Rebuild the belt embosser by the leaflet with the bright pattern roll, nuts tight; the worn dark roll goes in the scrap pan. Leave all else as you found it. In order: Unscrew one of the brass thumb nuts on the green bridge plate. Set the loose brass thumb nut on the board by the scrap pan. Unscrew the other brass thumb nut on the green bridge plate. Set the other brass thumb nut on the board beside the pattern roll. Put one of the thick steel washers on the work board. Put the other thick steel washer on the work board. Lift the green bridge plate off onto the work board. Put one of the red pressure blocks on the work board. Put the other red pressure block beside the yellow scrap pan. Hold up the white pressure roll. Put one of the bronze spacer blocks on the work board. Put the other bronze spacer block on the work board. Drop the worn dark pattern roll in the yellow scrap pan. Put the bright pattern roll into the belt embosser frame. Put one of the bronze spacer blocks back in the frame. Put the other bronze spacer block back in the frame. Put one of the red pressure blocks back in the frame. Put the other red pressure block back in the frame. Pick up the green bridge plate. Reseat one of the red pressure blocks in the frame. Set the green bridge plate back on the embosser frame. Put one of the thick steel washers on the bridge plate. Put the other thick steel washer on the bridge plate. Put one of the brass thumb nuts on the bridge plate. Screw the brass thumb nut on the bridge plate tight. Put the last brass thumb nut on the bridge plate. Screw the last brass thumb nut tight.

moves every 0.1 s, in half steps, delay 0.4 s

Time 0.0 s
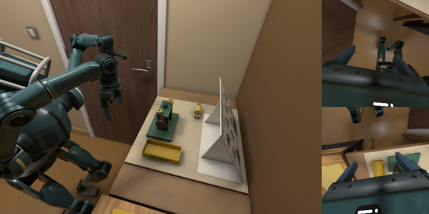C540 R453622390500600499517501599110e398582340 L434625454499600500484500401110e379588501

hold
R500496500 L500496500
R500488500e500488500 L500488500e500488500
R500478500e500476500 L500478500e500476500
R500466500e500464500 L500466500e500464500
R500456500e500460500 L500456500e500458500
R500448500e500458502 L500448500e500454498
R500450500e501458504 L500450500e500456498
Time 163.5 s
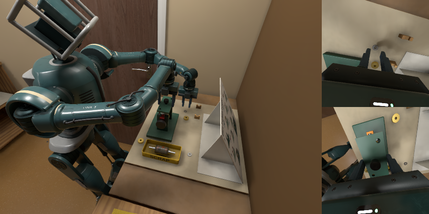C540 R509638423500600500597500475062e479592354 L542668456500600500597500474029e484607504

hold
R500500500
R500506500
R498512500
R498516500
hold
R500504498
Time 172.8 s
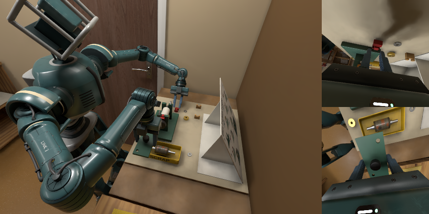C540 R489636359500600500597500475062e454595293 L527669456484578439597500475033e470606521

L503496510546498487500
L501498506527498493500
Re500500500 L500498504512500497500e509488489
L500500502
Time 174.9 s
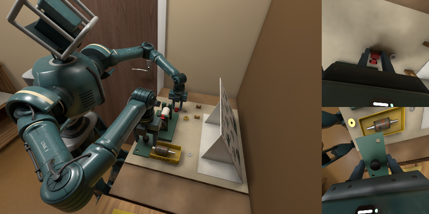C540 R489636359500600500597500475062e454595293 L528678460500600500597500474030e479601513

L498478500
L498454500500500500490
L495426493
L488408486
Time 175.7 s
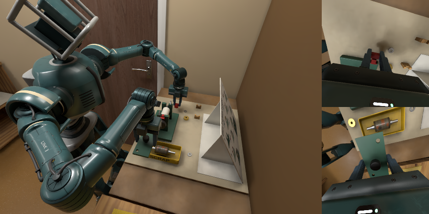C540 R489637359500600500597500475062e454595293 L527663458500600500597500474023e477596514

L455430442
L457438442
L467470456
L477504471
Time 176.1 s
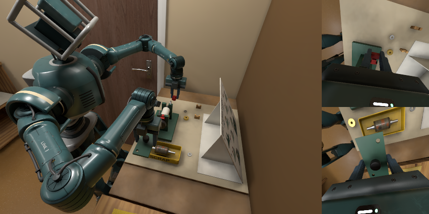C540 R489637359500600500597500475062e454595293 L520645450500600500597500474023e478588512

L490516487
L497510494
L498504498
hold
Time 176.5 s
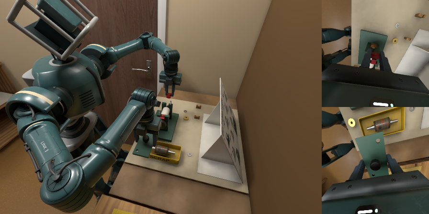C540 R489636359500600500597500475062e454595293 L513638440500600500597500474023e481585508

hold
hold
hold
L498520500502498500500
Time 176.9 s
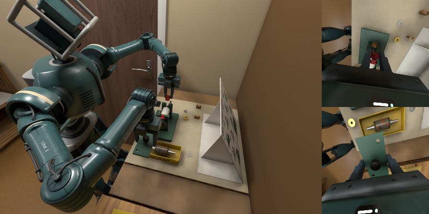C540 R489636359500600500597500475062e454595293 L512640439500600500597500474023e481585508

L498538500
L500542500502500498500
L500530500
L500516500
hold
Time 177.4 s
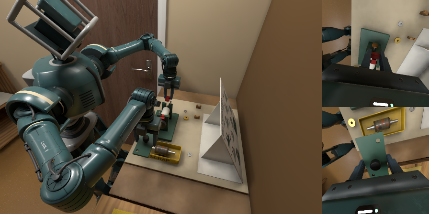C540 R489636359500600500597500475062e454595293 L512644439499600501597501475023e482587508

L500500500
hold
L500502500
L500514500
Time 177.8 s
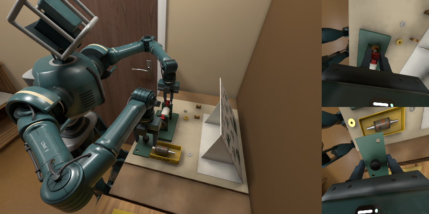C540 R489637359500600500597500475062e454595293 L512648439500600501597500474023e482588507

L500524500
L500520500
L500510500500500500511
hold
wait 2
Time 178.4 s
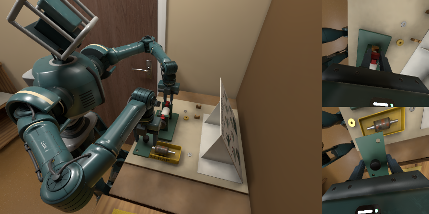C540 R489637359500600500597500475062e454595293 L512651439500600501597500474023e482590507

R500496504 L500496500
R505496523 L500478502
R515496546 L503460504500500500495
R523496573 L522456515
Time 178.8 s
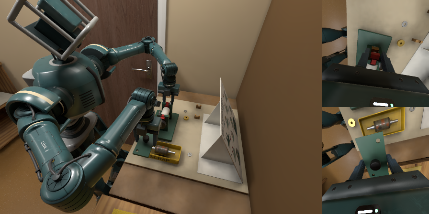C540 R489637359500600500597500475062e454595293 L512652439500600501597500474034e482590507

R529496592 L545470526e496484503
R532496603 L562504536498500502500
R532496603 L570540541
R532496603 L571558543
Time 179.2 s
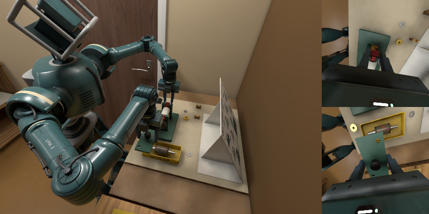C540 R492636368500600500597500475062e461594300 L514645440500600501597500474029e482588508

R532496603 L572558541
R532496601 L568560540498500498500
R532494603 L562562536
R532494603 L542558523
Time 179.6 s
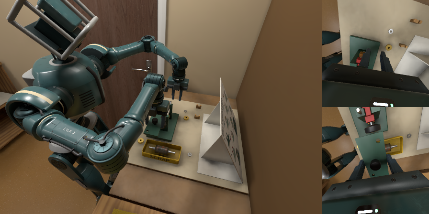C540 R498636390499600500597501475062e473593319 L528651448499600500597501475029e482590507

R531496596 L521548511
R523506575 L508532503
R516514548 L504516500
R509512523 L500506500
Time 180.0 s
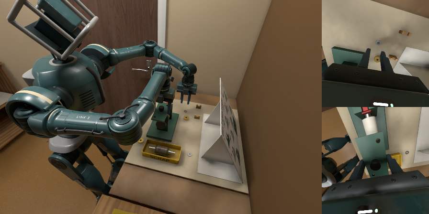C540 R505636411499600499597501475062e478591341 L541663456500600499597500475029e484596505

R503504508
R500500502
hold
hold
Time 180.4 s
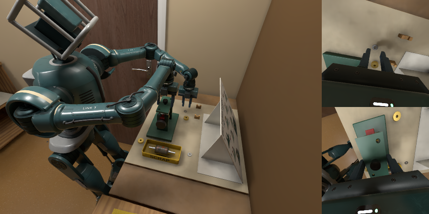C540 R508638423500600500597500475062e479592354 L542668456500600499597500474029e485598504

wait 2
R500500500498500500500
R500504500
R500510500498498500500
R500514500
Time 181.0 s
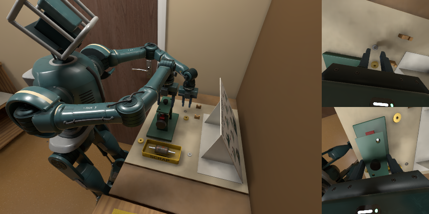C540 R508639423500600500597500475062e479592354 L542668456500600499597500475029e485598504

hold
hold
hold
hold
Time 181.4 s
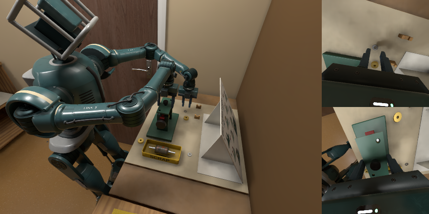C540 R508641423500600498597500476062e479593355 L542668456500600499597500475029e485598504

R500512500 L500520500
R500526500 L498542500
R498522500 L498550500
R498508500 L500544500
L500528498500500500500
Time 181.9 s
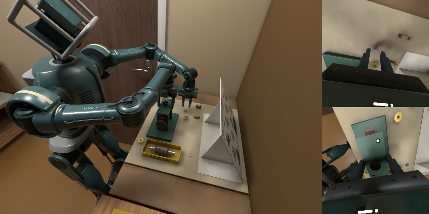C540 R508643423500600499597500476062e479594355 L542669456500600499597500475029e485599504

hold
hold
L500500500500500500481
hold
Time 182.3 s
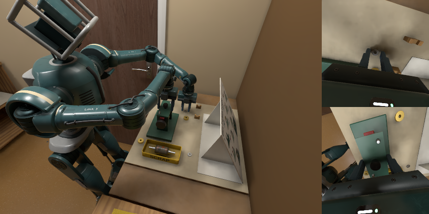C540 R508645423500600498597500476062e479595354 L541678456500600500597500475029e486603502

hold
hold
hold
hold
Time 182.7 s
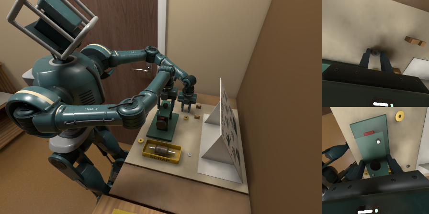C540 R508645423500600498597500476062e479595354 L541679456500600500597500475020e486603502

R500498500
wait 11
R500500500500500500513
hold
hold
hold
R500498500
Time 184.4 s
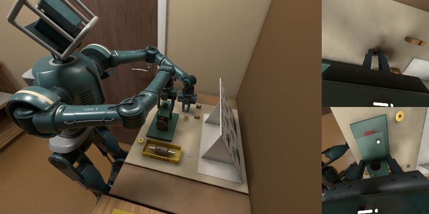C540 R508645423500600498597500476067e479595354 L541679456500600500597500475018e486603502

R500480500
R500456498
R510432483
R525424463500502500460 L500496500
R540460438500502502460 L500476500
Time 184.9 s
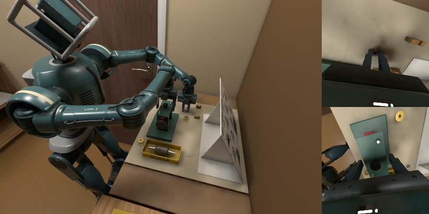C540 R508645423500600498597500476075e479594354 L541679456500600500597500475018e486603502

R550506421500500500460 L498450498
R553540414 L489424491
R553552414 L478408481
R550556417502500500500 L463406469
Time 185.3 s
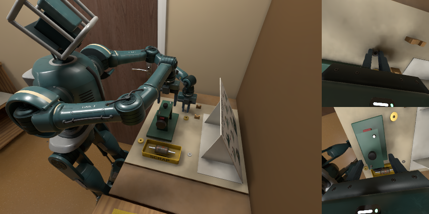C540 R512631418500600499597500475064e478588351 L541678456500600500597500474018e485602503

R550556417 L449414458
R550554417 L440424448
R550554419 L436428444
R547562423 L432432442
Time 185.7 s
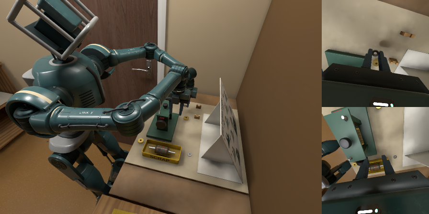C540 R523639401500600499597500476029e478593339 L538661453500600500597500475018e484595505

R543572431 L434434444e504460484
R530570455 L449448456e504468486
R515560478500500498500 L465464470
R505542495 L480480483
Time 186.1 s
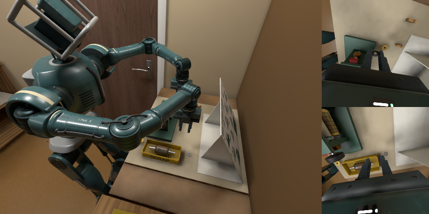C540 R534651384499600500597500475029e477599333 L526645442500600500597500475018e484588505

R502522496 L489490491
R502506498
hold
hold
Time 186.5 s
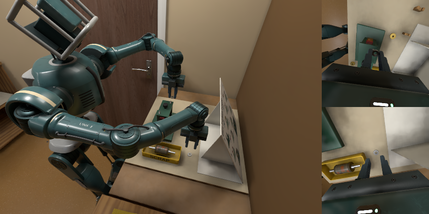C540 R539665375500600500597500476029e477606333 L516635434500600500597500475018e484583502

hold
hold
R500520502 L502524500
R500542502 L502546500
R500552500 L502544500
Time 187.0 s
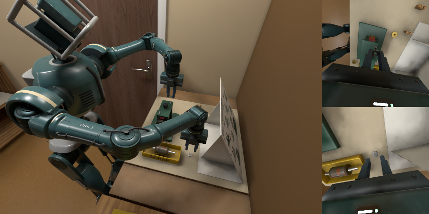C540 R539667375500600500597500475029e477606333 L515634433500600500597500475018e485583502

R500544500 L502524500
R498528500500502500500 L500510500
L500504500
hold
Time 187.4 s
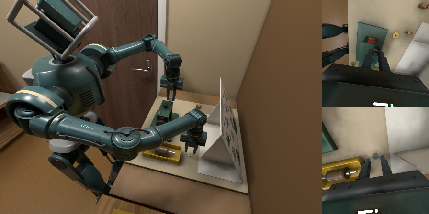C540 R539673375500600500597500475029e476609334 L515641433500600500597500475018e485586502

R500500500
R500500500500500500481
hold
hold
hold
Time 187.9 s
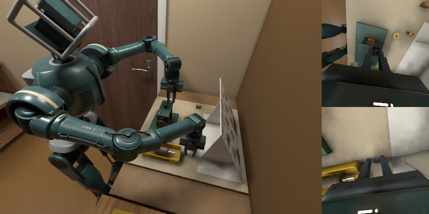C540 R539677375500600500597500475029e476611334 L515643433500600500597500475018e485587502

hold
hold
hold
hold
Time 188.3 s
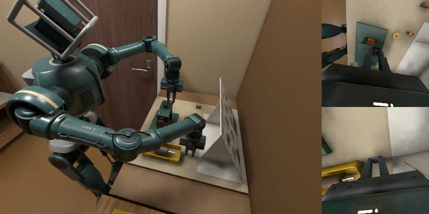C540 R539677375500600500597500475018e476611335 L515643433500600500597500475018e485587502

L500508500
L500514500
L500514500
L500508500500500500511
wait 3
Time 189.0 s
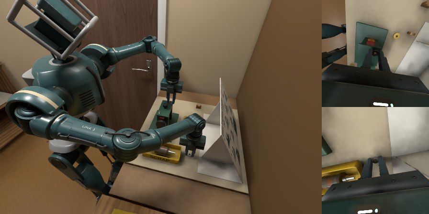C540 R539677375500600500597500475018e476611335 L515645433500600500597500475018e485588502

L500498500
L500480500
L506462501500500500513
L534462506
R500496500 L563478510
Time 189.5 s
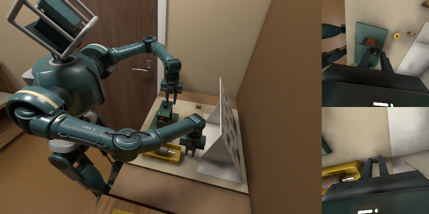C540 R539677375500600500597500475018e476611335 L515645433500600500597500475029e485588502

R500474500 L581508512
R498446504 L583538514
R486418514 L573564513e515520474
R470406529 L559580511500500498500e515530476
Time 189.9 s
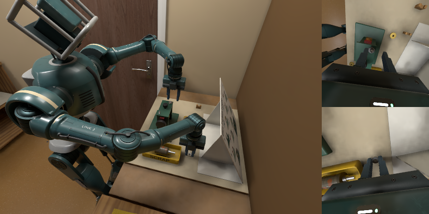C540 R539677375500600500597500475018e476611334 L522638434500600500597500475042e486586500

R454414547 L539590507e512540481
R440430561 L522592505
R429442570 L510576501
R427446570 L504552500500500498500
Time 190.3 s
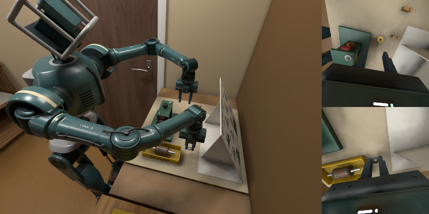C540 R536661378500600500597500475018e476604331 L538650437499600500597501475042e490591494

R427448572 L500528500
R427448574 L498514500
R427448574 L500504500
R429450570
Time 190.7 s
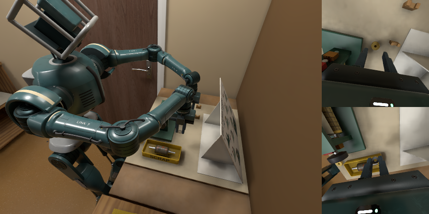C540 R522648392501600500597499475018e477597331 L541665437500600500597500475042e491598492

R445462554
R461472538 L500500500
R477486521
R491492511
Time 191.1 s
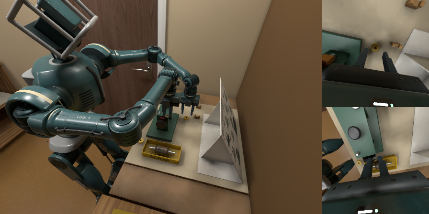C540 R507637407500600500597499475018e478592337 L541667437500600500597500475042e491599492

hold
hold
R500500500
hold
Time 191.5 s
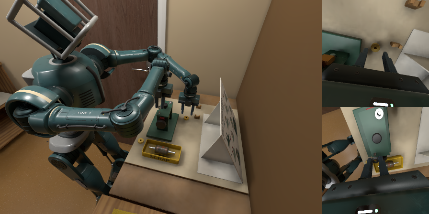C540 R501633412500600500597500475018e478589341 L541667437500600500597500475042e491599492

hold
R500526500
R502546500502498500500
R502544500
R500526500
hold
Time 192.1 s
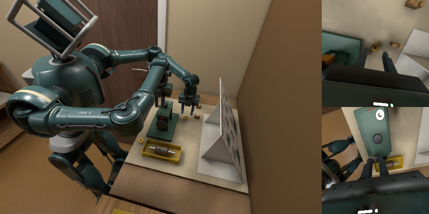C540 R501635413500600500597500475018e478590341 L540667437500600500597500475042e491599492

hold
hold
R500508500 L500520500
R500516500 L500540502
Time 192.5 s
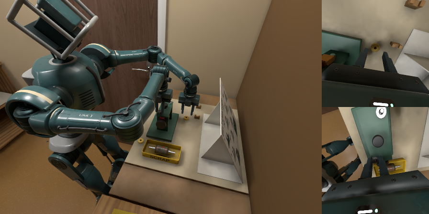C540 R501641413500600501597500475018e478594340 L540667437500600500597500475042e491599492

R500514500 L500550502
R502506500500500500511 L500544500
L500528500
R500502500 L500512500500500500480
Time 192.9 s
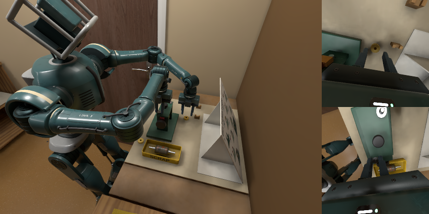C540 R501643413500600501597500475018e478595340 L540671437500600500597500475042e491601492

L500504500
hold
hold
R500498500 L500496500
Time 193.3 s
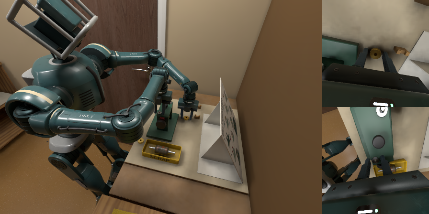C540 R501643413500600500597500475029e478595340 L540677438500600500597500475040e491604491

R500480500 L500476500
R497460496500498500513 L498450500
R472464479500478500500 L488420497
R448486460500456500500 L480408496500494500500
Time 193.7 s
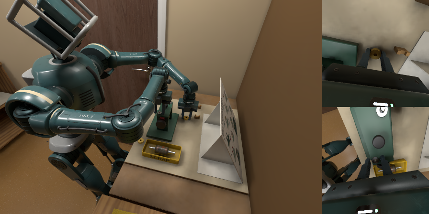C540 R501643413500600500597500475029e478595340 L540678438500600500597500475031e491604491

R436514446500444500500 L480426496500464500500
R430538441498438502500 L482452496500430500500e495472509
R434560446498434502500 L484470498500404500500e495474507
R441572453500436502500 L484472498500392500500
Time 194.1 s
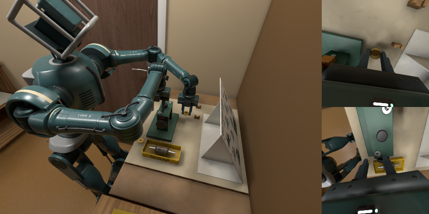C540 R496637408500600501600500491042e477592335 L538663437500600500597500476031e490597494

R452584462500458502500 L480472498500388502500
R467590474 L476470495500388502500
R482576486 L474468495500386500500
R493554495 L472466495500386500500
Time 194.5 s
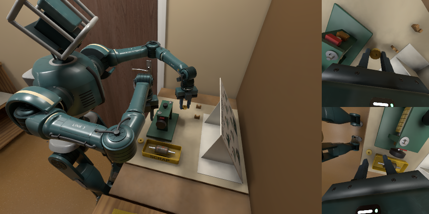C540 R482648397500600500593500537042e474599322 L535655437500600501592499538031e489592496

R498530498 L472466497500386500500
R500516500 L472466497500386500500e491476511
L470466494500386500500e491474509
L470466494500388500500e491474507
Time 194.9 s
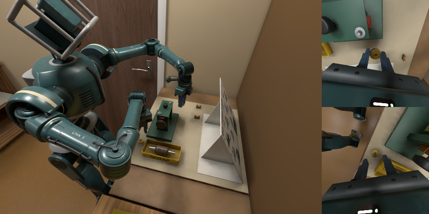C540 R478664393499600500590501543042e471608318 L529648436500600500535500594031e488589498

L472466497500388500500e491476507
L472466497498388500500e491478507
L472468495498388500500e491476505
L472468495500392502500
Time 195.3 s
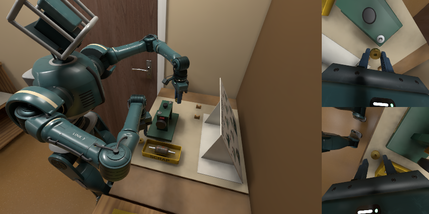C540 R478666393499600500590501543042e471609318 L523641435500600500454500589031e486584500

L478476495500414502500
L486484496500442500500
L492490499500468500500
L496494500500484500500
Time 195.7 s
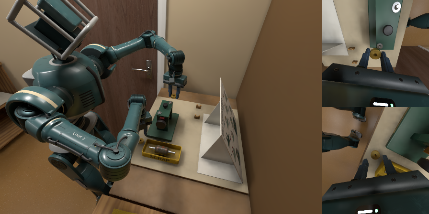C540 R478666393499600500590501543042e471609318 L517634434500600500404500528031e484578501

hold
hold
hold
hold
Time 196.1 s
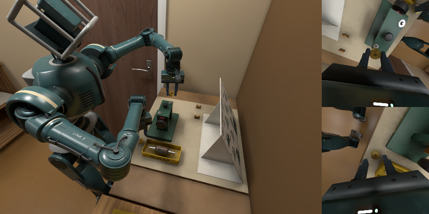C540 R478666393499600500590501543042e471609318 L515631433500600500400500499031e483577502

hold
L500518500
L500534500
L500542500
L500540500
L498532500
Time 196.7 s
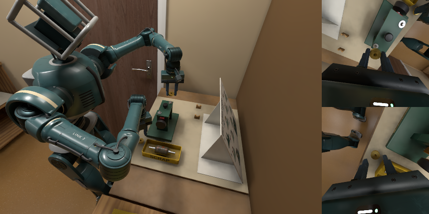C540 R478666393499600500590501543042e471609318 L515632433500600500400500499031e483577502

L500522500
L500512500
hold
hold
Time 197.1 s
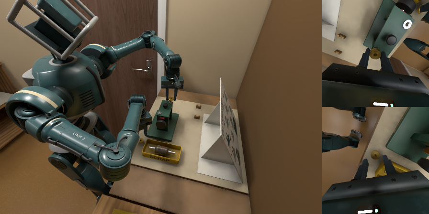C540 R478666393499600500590501543042e471609318 L515641433500600500400500499031e484581502

L502506500500548500500
L502506500500598500500
L502506500500620500500e502508498
L502506500500622500500
L502506500500622500500
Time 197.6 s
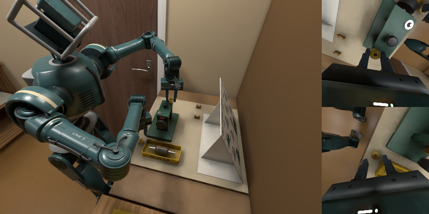C540 R478666393500600500590501543042e471609318 L515641433500600500400500502031e484582502

L502506500500624500500
L502506500500622498500e502506498
L502506500500622498500
L502506500500622500500
